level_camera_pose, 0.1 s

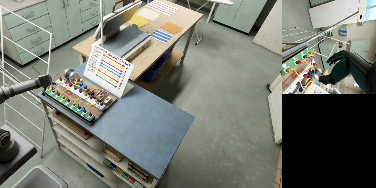R -478 984 955, 30 79 53, -84 -4 54, 44, tips 13 11 105, 18 67 105, 3 68 105. Base. Camera 2156, 9 73 68, 99 -12 0
R381746489530579553416496554044t500500500i500500500m500500500 B500500500

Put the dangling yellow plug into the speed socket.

R384739478530580553416496554044
